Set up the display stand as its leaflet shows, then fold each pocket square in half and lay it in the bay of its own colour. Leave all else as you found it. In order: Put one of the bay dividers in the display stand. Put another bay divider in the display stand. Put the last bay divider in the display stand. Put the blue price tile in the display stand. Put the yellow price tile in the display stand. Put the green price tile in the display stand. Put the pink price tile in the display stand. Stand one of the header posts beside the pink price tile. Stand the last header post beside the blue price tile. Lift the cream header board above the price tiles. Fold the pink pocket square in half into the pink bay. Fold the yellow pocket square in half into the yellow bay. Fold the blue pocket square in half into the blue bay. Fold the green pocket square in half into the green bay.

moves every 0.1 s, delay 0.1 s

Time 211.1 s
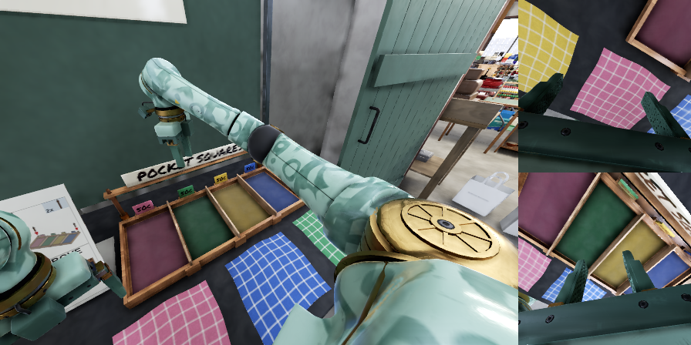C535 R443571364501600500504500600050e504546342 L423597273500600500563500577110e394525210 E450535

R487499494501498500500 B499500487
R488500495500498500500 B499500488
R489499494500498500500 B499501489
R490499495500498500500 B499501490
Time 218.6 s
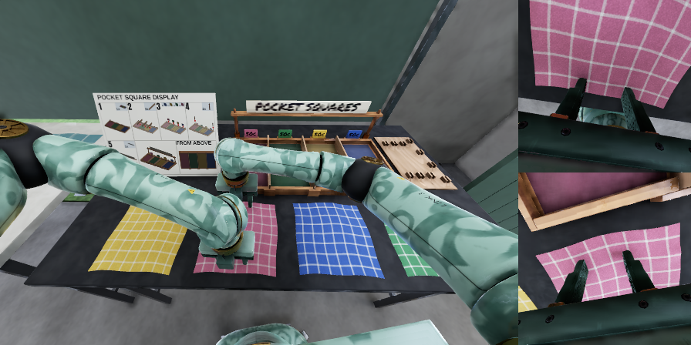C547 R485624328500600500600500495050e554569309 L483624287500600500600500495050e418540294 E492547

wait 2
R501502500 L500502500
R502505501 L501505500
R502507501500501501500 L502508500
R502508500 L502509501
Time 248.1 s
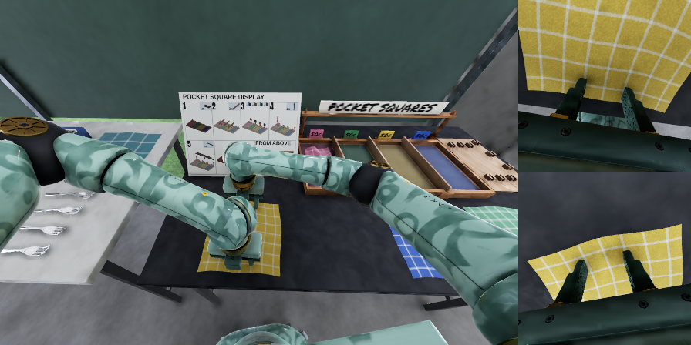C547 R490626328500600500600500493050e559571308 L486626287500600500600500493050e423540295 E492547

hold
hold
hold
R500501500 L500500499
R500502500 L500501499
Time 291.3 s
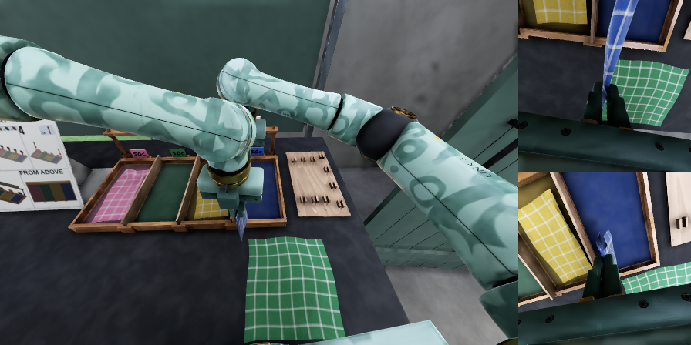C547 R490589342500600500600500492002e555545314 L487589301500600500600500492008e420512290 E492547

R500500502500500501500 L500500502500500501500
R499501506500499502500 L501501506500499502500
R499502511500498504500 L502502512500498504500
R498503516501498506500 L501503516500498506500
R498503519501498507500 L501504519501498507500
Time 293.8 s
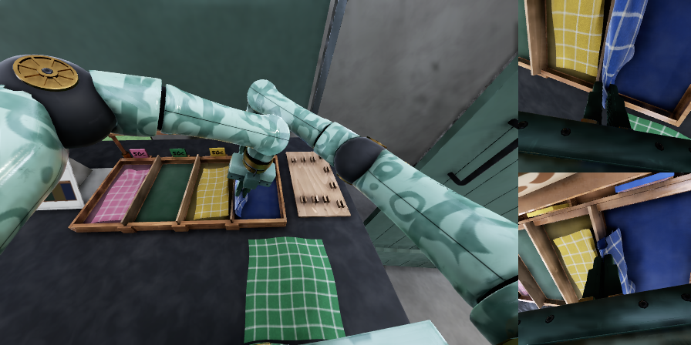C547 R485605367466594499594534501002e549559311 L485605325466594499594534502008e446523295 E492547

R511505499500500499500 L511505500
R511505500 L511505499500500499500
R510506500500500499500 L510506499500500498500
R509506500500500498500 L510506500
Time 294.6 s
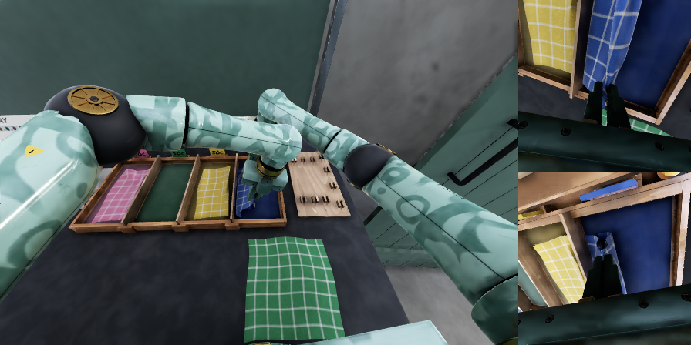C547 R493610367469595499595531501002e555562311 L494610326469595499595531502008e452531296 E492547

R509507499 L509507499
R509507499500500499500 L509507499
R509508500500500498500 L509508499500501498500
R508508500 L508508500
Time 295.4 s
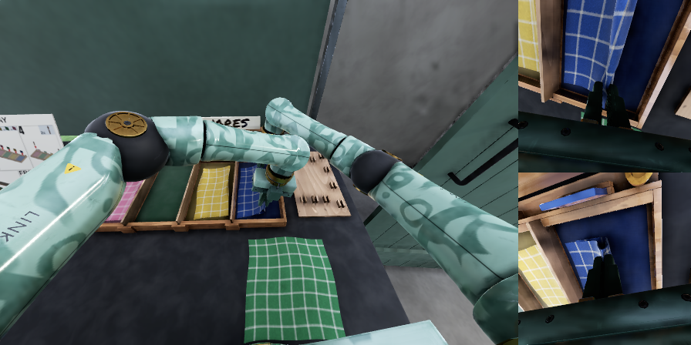C547 R501618367474596499596526501002e559566310 L502618326474596500596526501008e457538296 E492547

R507508500501500498500 L508508500500500498500
R507507500501500498500 L508508500500500498500
R506507500500500498500 L507507499500500498500e501511499
R505505499 L505505499e500511499
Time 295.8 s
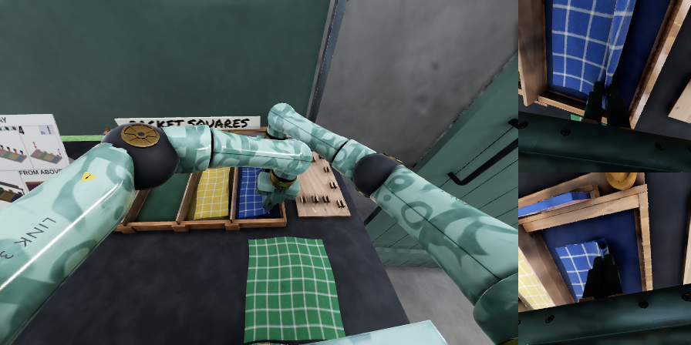C547 R505622367477597500597523502002e561567310 L505622326476597499597524501008e459542295 E492547

R503503499 L503504500e501509499
R503502500 L503502500
L502501499
R501500500
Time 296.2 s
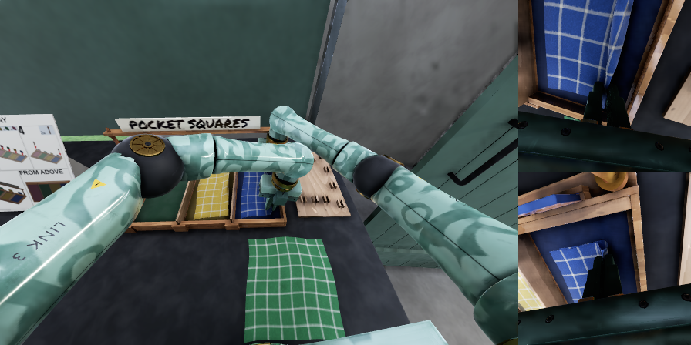C547 R506624367478597499597522502002e561568309 L507624326477597499597523501008e460546295 E492547

hold
hold
R500498499 L500498500
R500496499500500500521 L500496500500500500515
hold
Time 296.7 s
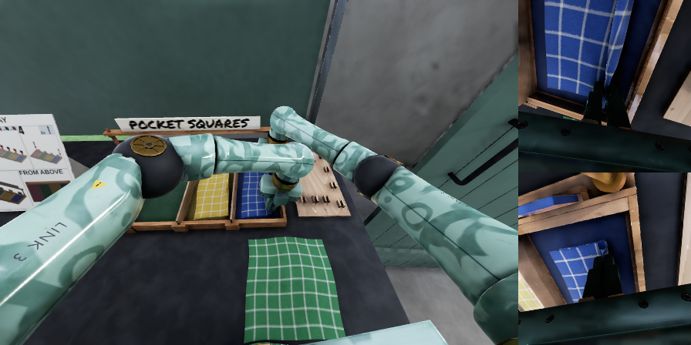C547 R507624367478597499597522501002e562568309 L507624326477597499597523501008e460545295 E492547

R500498500 L500498499
R500498500
R500497499 L500498500
R500495499 L501495500
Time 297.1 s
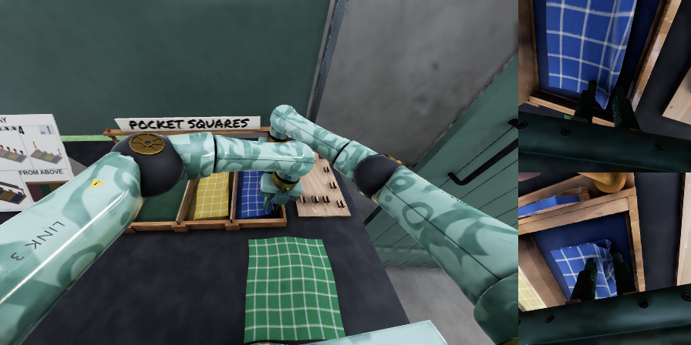C547 R507623367478597499597523501023e562567309 L507623326477597499597523501023e460545295 E492547

R501493500 L502492499
R503490500 L502490499
R503488499 L502488499
R503486499 L503486499
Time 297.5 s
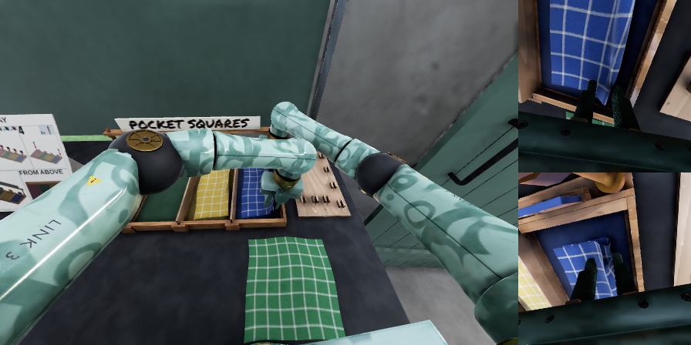C547 R507620367478597499597522501023e563566310 L508620326477597500597523501023e460543295 E492547

R503483499 L503484500
R503478500500500497500 L503478500500500497500
R502473499500500495500 L502473499500500495500
R500472497501500494500 L499472497500500494500
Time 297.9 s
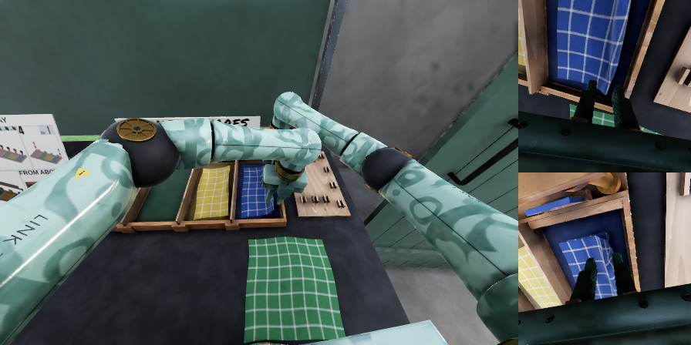C547 R509613367479598499598521501023e564563311 L509613326479598500598521501023e459538295 E492547

R499474495501501494507 L499474495500500494507
R498478492500501494500 L498479492500500495500
R496482488499500495516 L496482488500500496517
R494487483500499496500 L493487483500500496500
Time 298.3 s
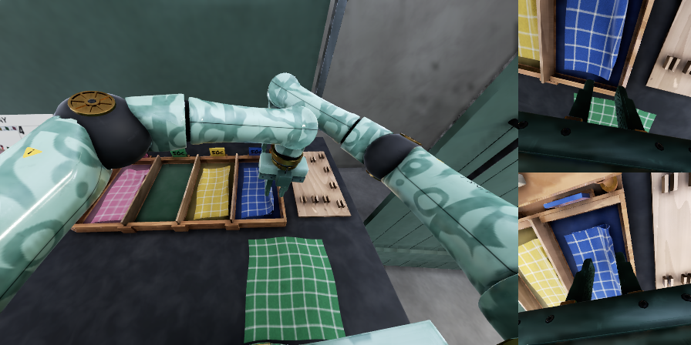C547 R508602365488599500599512501030e564556313 L509602324488599500599512501030e452531296 E492547

R492491480500499497510 L491491480500499497510
R490495477500500498500 L490495477499499498500
R488497474500500498500 L489497474499500498500
R488499472 L488498472500500498500
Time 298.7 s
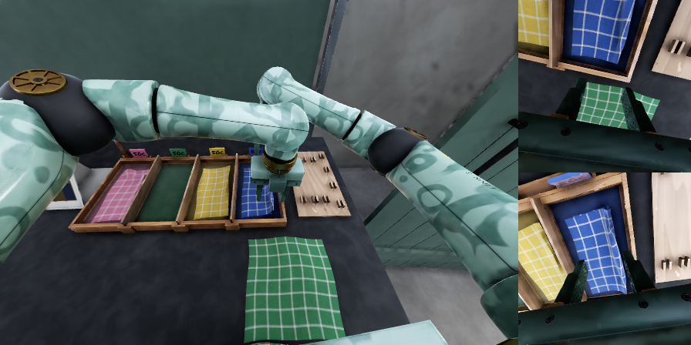C547 R505597358492600500600508502050e565554313 L506598317492600501600508502050e443526296 E492547

R488499472499499498500 L488499472
R488499472499499498500 L488499472499499499500
R488499473500500498500 L488499473499499498500
R488499472500500498500 L487499473499500498500
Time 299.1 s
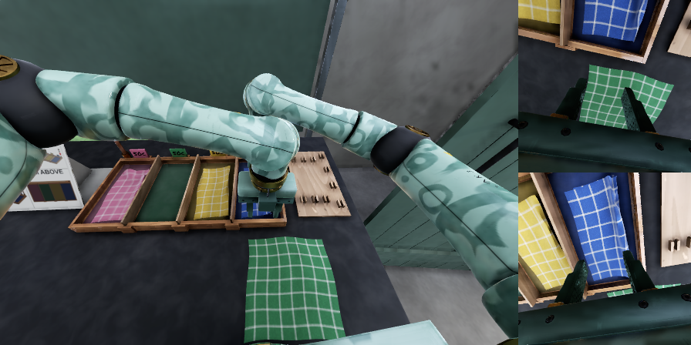C547 R500597345496600500600504503050e565553313 L501597304495600500600505502050e435522295 E492547

R488499472 L488499472499500498500
R488499472500499498500 L489499472500499498500
R489499474e491498501 L489499474500499498500
R493499484 L493499484
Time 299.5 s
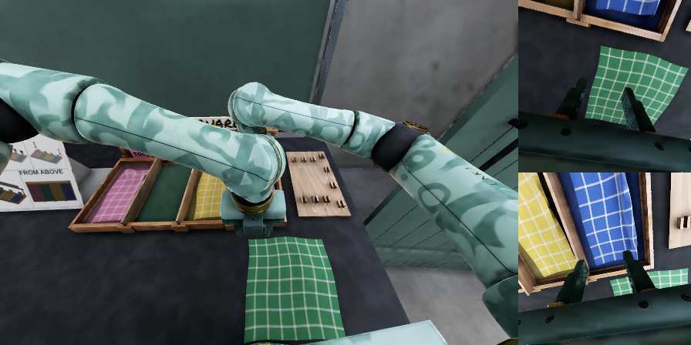C547 R494597333499600501600501503050e564551314 L496597292499600500600501503050e428520294 E492547

R498499494499500500500 L498499494
hold
R500500500 L500500500
hold
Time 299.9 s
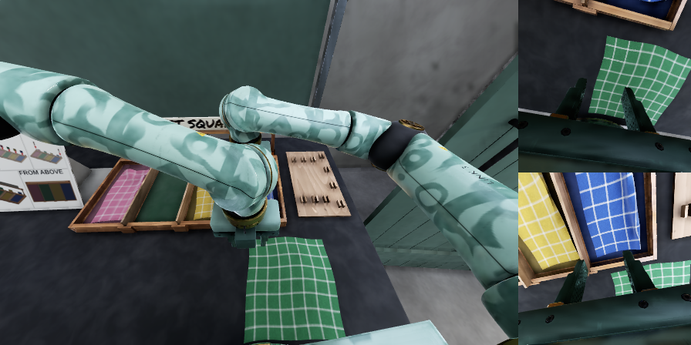C547 R493596329500600500600500503050e563551314 L494596288500600500600500504050e426519293 E492547

hold
B497498500
B490494500
B479487500
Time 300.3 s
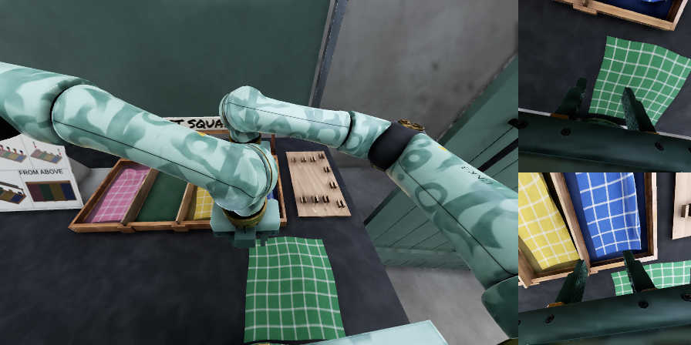C547 R493597329500600500600500503050e563551313 L494597288500600500600500503050e426519293 E492547

B469481500
B462476500
B458474500
B457473500
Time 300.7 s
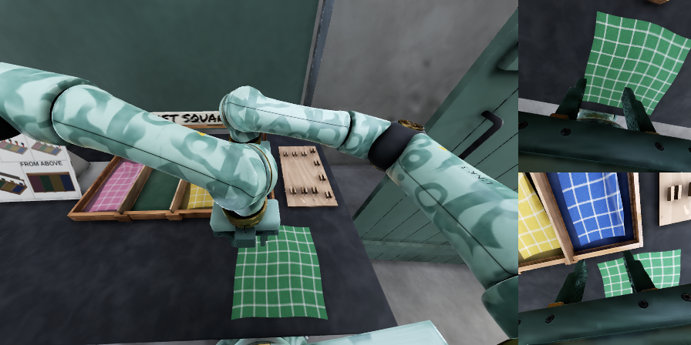C547 R493597329500600500600500503050e562551314 L494596288500600500600500503050e426519293 E492547

B460475500
B465479500
B473484500
R499500501 B484490500
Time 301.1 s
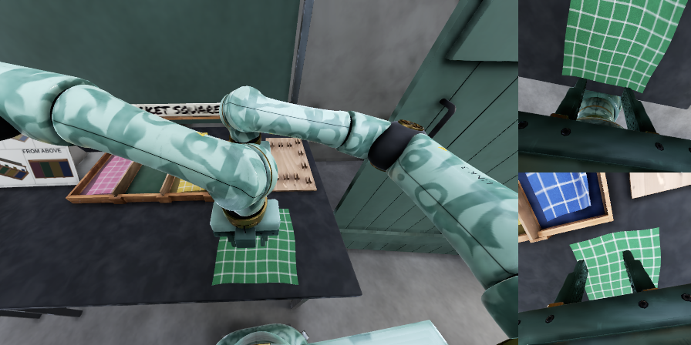C547 R492596329499600500600501503050e562551314 L494596288500600500600500503050e425519294 E492547

hold
hold
hold
hold
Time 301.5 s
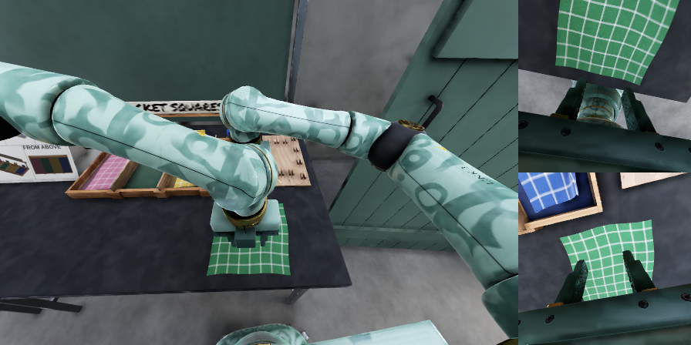C547 R493597329499600500600501503050e562551314 L494597288500600500600500503050e426519293 E492547

hold
hold
hold
R500503499 L500503499
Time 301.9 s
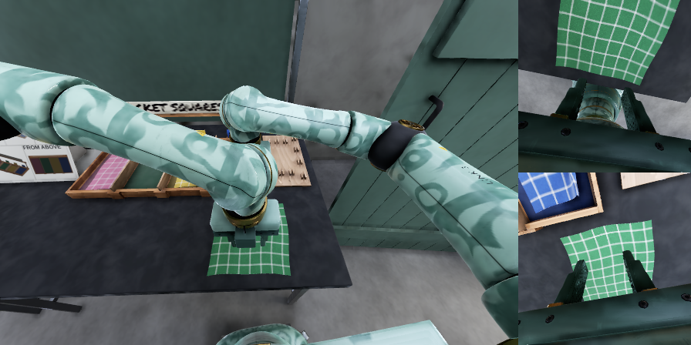C547 R493597329500600500600500503050e562551314 L494596288500600500600500503050e426519293 E492547

R501508499 L500508499
R501515499500501500500 L500515499500501500500
R501521499500502500500 L499521498500502500500
R501524498 L499524498
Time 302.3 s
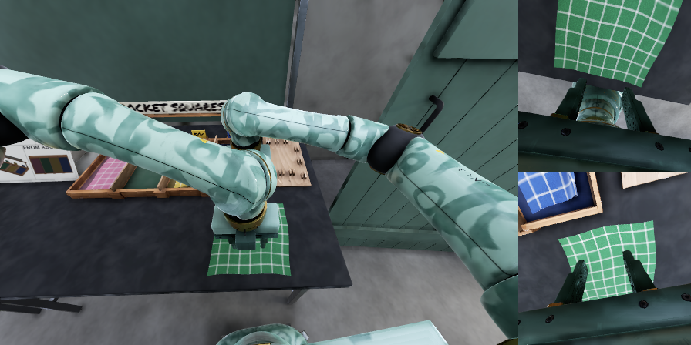C547 R493599329500600500600500503050e563554313 L494599288500600500600500503050e426522294 E492547

R501524498500501500500 L500524498500502500500
R501524498501502500500 L499524498
R501524498e500519494 L499524498501502500500
R501524498500501500500e500520494 L499525498
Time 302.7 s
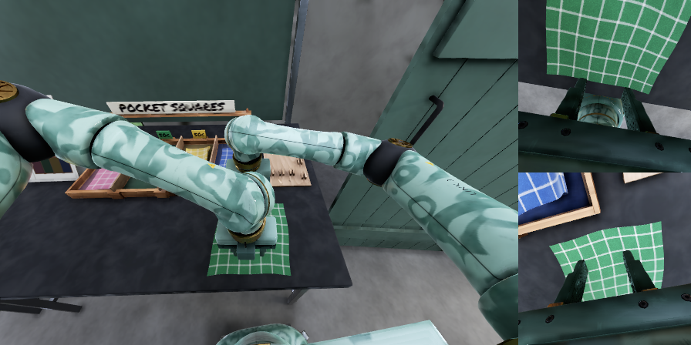C547 R493611328500600500600500500050e563561312 L493611287500600499600500500050e427530296 E492547

R501524498500502500500 L500524499500501499500
R500524498 L500523499
R500522499 L499522499500501500500
R500517499 L500517499
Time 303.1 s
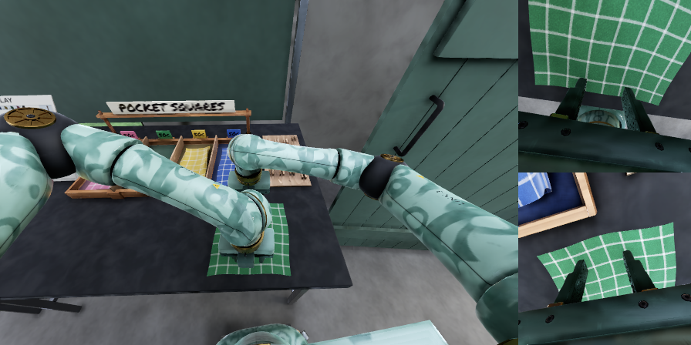C547 R494622327500600500600500498050e563568309 L493622286500600500600500498050e428538296 E492547

R500511499 L500511499
L500505499
R500501500
hold
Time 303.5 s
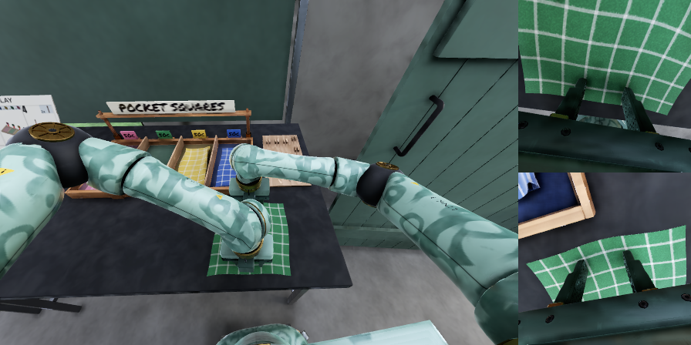C547 R494628327500600500600500498050e563572308 L493628286500600500600500498050e429542296 E492547

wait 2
R500500499 L500500500
R500501499 L500501500
R500503500 L500502500
R500503500 L500503500
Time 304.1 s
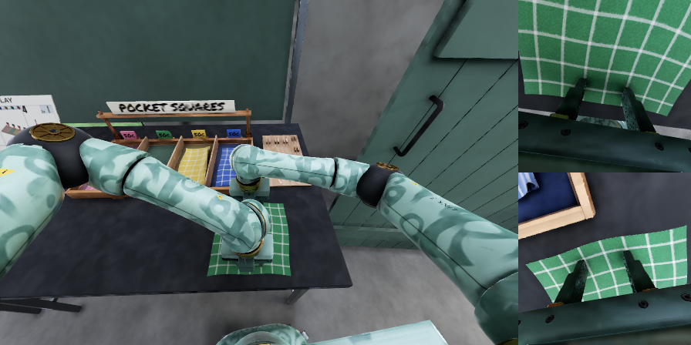C547 R494628327500600500600500498050e563572308 L493628286500600500600500498050e429542296 E492547

R500502499 L500502499
R500502499 L500502499
R500503499 L500502499
hold
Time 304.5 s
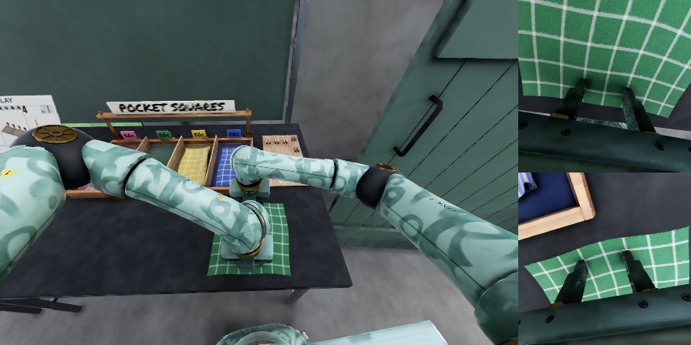C547 R494629328500600500600500498050e563573307 L493629286500600500600500498050e429543297 E492547

L500502499
hold
R500502499
hold
hold
R500502499500500499496 L500502499500500500496
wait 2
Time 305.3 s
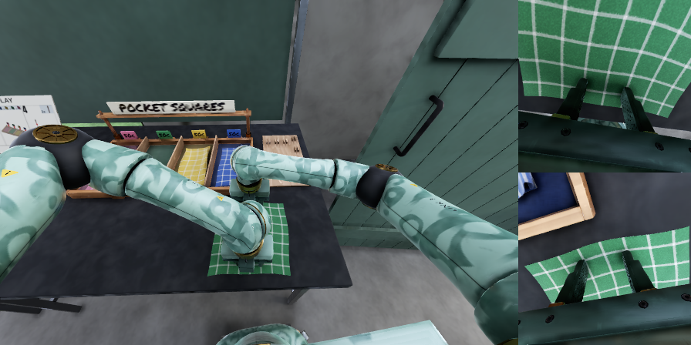C547 R494629327500600500600500498049e563573307 L493629286500600500600500498048e429543297 E492547

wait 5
R501503500
L500501499
R501502500
L500502499
hold
hold
R501502500500500499496 L500502499500500500495
hold
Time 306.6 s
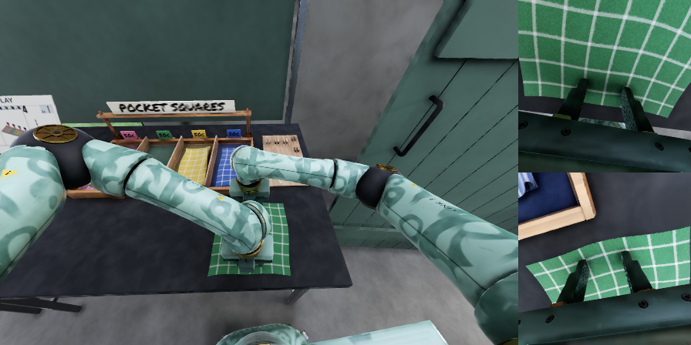C547 R493629327500600500600500498046e563573307 L493629286500600500600500498047e429543297 E492547

R501503500500500499497
hold
R502502500500500499497 L500502500500500500495
hold
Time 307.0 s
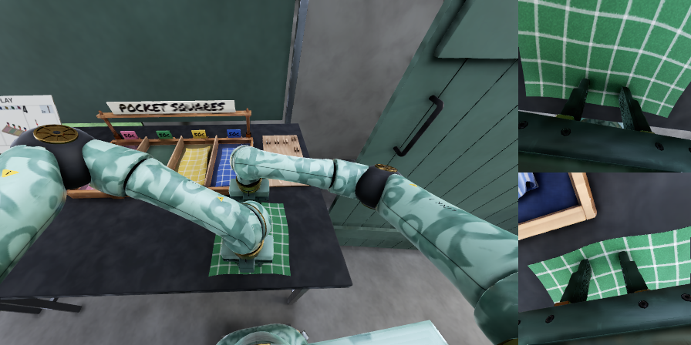C547 R493629328500600500600500498040e562573307 L493629286500600500600500498042e429543297 E492547

hold
R502503500
R502503500500500499496 L500502500500500500495
hold
R502502500
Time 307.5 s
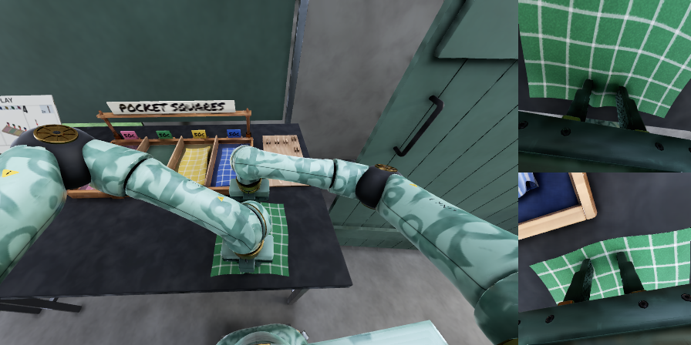C547 R493629328499600500600501498034e563573307 L493629286500600500600500498034e429543297 E492547

hold
R502503500500500499495 L500502499500500500495
hold
hold
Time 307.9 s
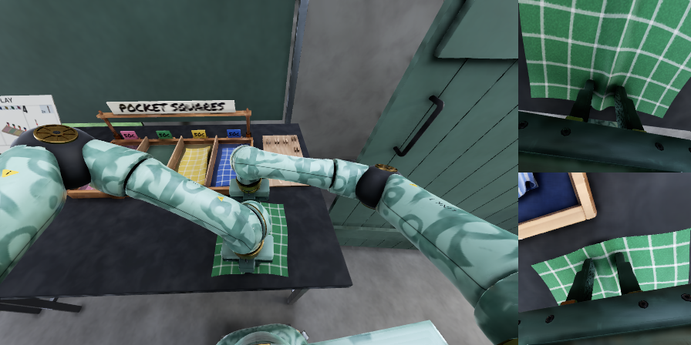C547 R493629327499600500600501498030e563573307 L493629286500600500600500498030e429543297 E492547

hold
R502502500501500499495 L500502500500500500496
hold
L500502500500500500497
R501503500
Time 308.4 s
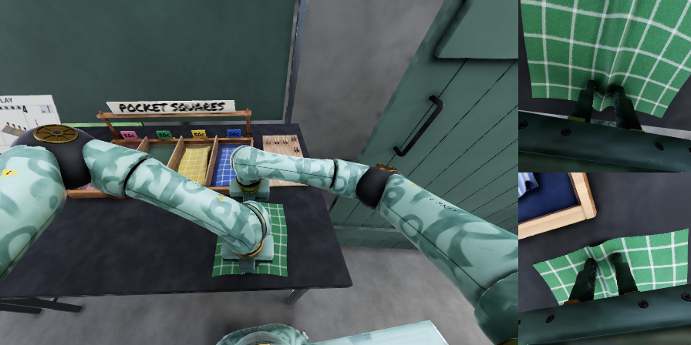C547 R493629327499600500600501498026e563573307 L493629286500600500600500498026e429543297 E492547

R501503500500500499495 L500502499500500500497
hold
R502502500
hold
R502503500500500499496 L499502500499500500495
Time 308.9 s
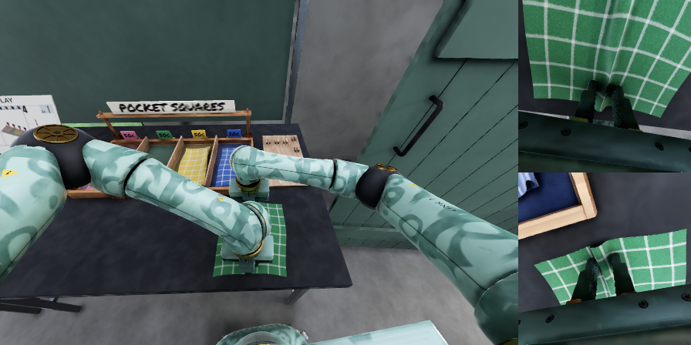C547 R493629327500600500600500498021e563573307 L493629286500600501600500498022e429543297 E492547

hold
R502502500 L500502500500500500497
hold
R502503500500500500495 L500502499500500500497
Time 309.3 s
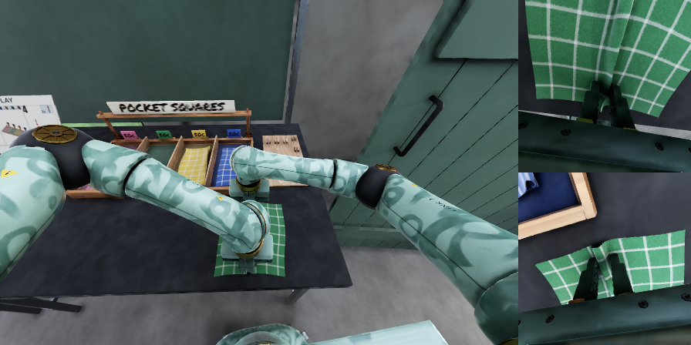C547 R493629327500600500600500498018e563573307 L493629286500600500600500498016e429543297 E492547

hold
R502503500500500499500
R501502500
R501502500500500499497
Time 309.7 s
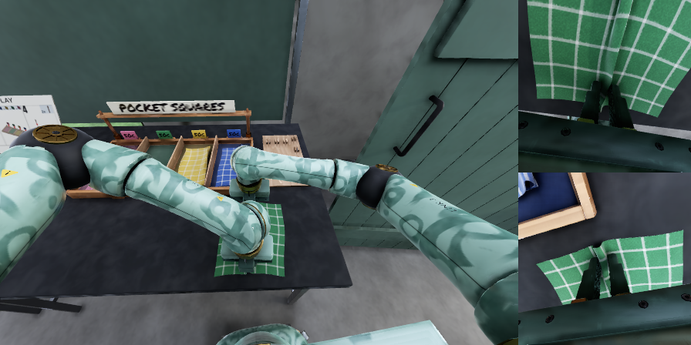C547 R493629327499600500600501498013e563573307 L493629286500600500600500497013e429543297 E492547

R502503500500500499496
L500501500500500500496
R502502500
L500502499
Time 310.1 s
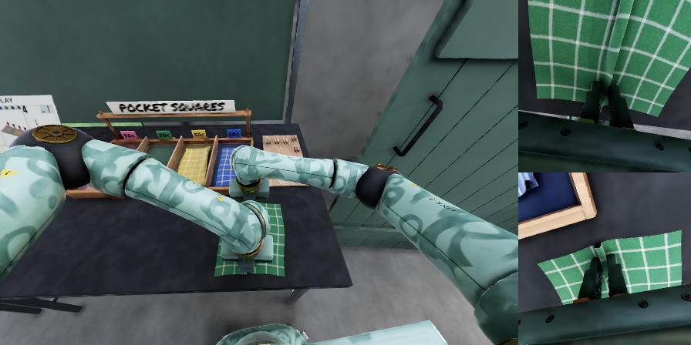C547 R493629327500600500600500498010e563573307 L493629286500600500600500497010e429543297 E492547

hold
R501503500500500500497 L500502499500499500497
hold
L500502500500500500504
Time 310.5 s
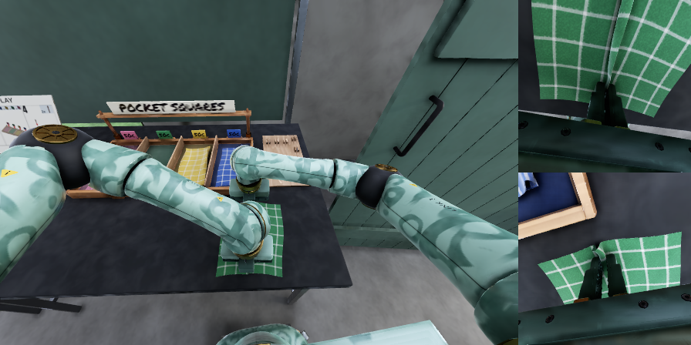C547 R493629327499600500600501498009e563573307 L493629286500600500600500498003e429543297 E492547

hold
R502502500500500499495 L500502500499500500495
hold
L500502499500500500500
hold
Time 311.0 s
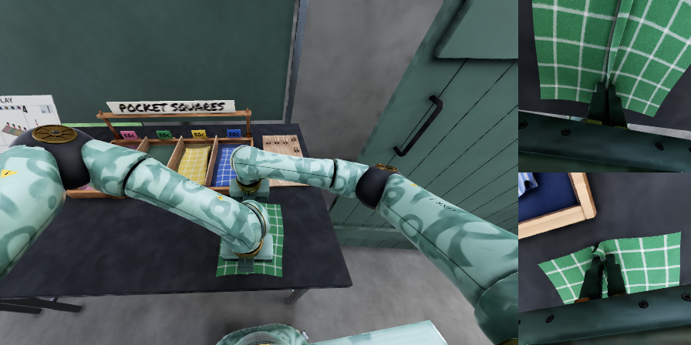C547 R493629327500600500600500498008e563573307 L493629286500600500600500498002e429543297 E492547

R501503500
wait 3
R501501500 L500500500
R501499500 L500498500
R501494500 L500494499
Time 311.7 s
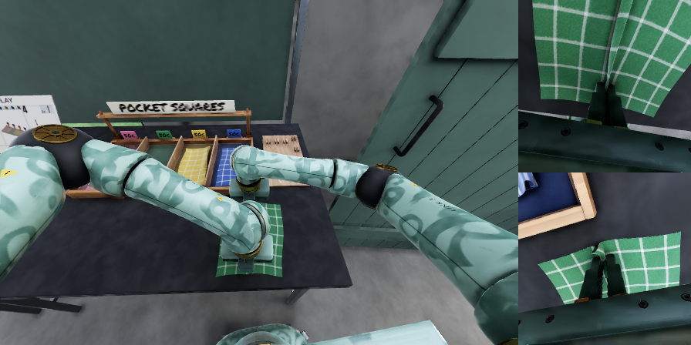C547 R493629327500600500600500498008e563572307 L493629286500600500600500498002e429543297 E492547

R501489500 L500489499
R500485499 L500485499
R500482500501501500500 L500482500
R500480500 L500480500
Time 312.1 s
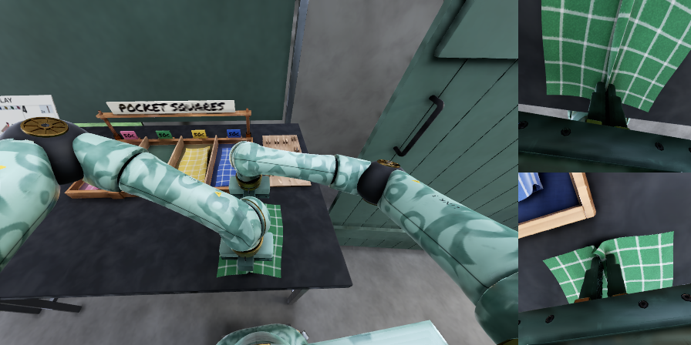C547 R494625327500600500600500498008e563570309 L493624286500600500600500498002e428539296 E492547

R500480499 L500480499
R501480499 L500480499
R500479500 L500480500
R500480500 L500480500
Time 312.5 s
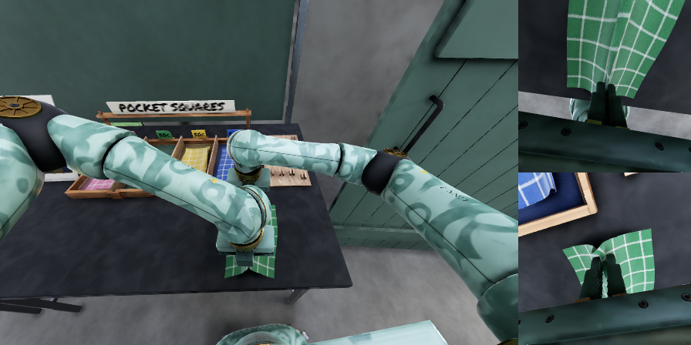C547 R493617327500600501600500498008e564564311 L493617286500600500600500498002e427532296 E492547

R500480499 L500480500
R500480500 L500480500
R500480501 L500480501
R500481502e498489502 L500481502
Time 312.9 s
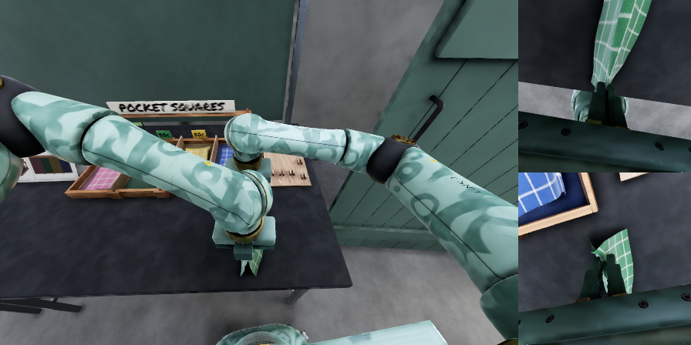C547 R494607327500600501600500498008e564557313 L493607286500600500600500498002e426525295 E492547

R500482504e497490502 L500482504
R500483507e497489502 L500484507
R500484509e496489502 L500484510
R500485511500500499500e496490502 L500485511
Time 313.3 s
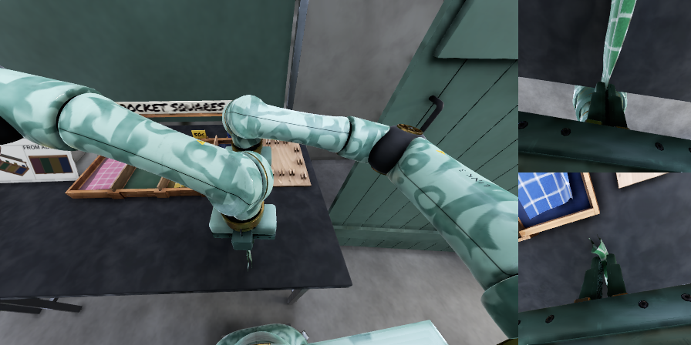C547 R493600329500600500600500498008e563553314 L493599289500600500600500498002e425520294 E492547

R500486513 L500486512
R499486514 L500487514
R499486514 L500487514
R500489511 L499489511
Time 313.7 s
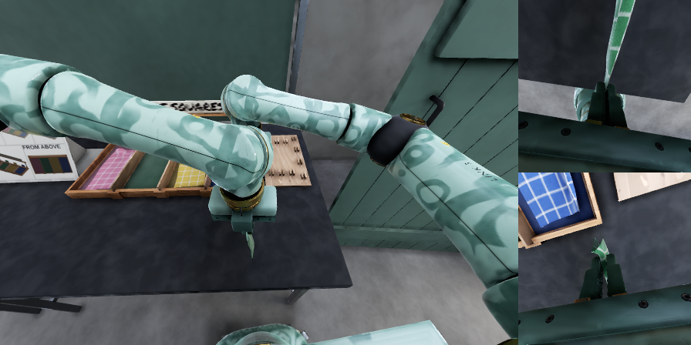C547 R493594334501600500600499498008e561548314 L493593293500600500600500498002e424517292 E492547

R500492509 L499492509
R500494506 L500495506
R500496503 L500497503
L500498501
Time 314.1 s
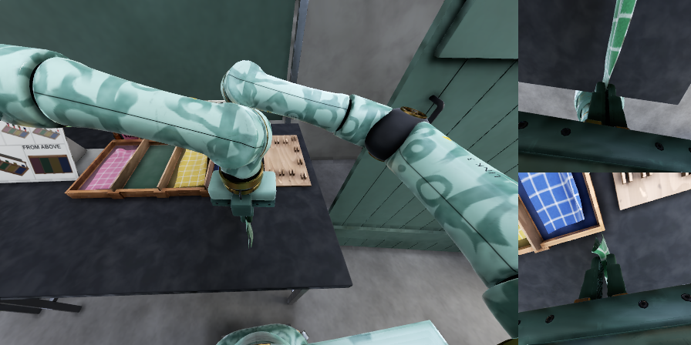C547 R493590339501600500600499498008e559545314 L492589298500600500600500498002e423515292 E492547

hold
hold
hold
hold
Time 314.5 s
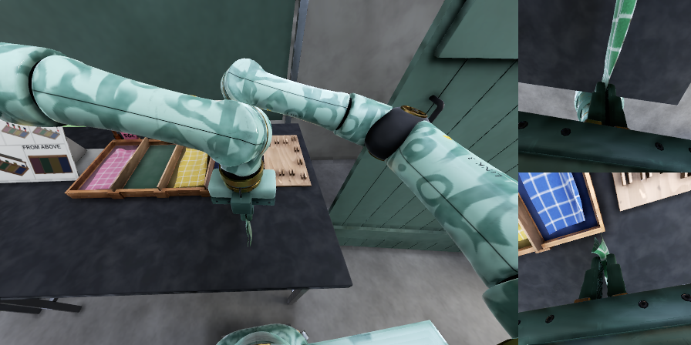C547 R493589340501600500600499498008e559545314 L492589299500600500600500498002e423515292 E492547

hold
hold
hold
B501503500
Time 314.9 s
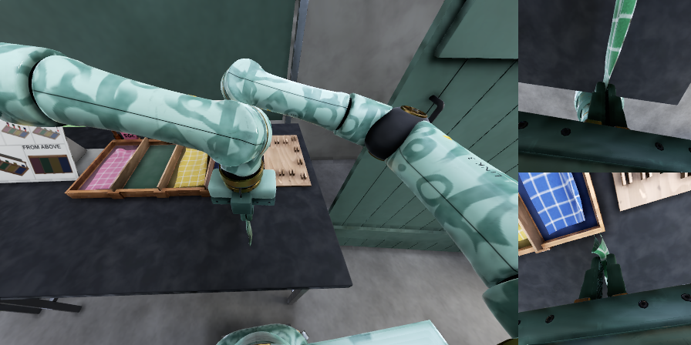C547 R493589340501600500600499498008e559545314 L492589299500600500600500498002e423515292 E492547

B504507501
B507512501
B509517501
B511522502
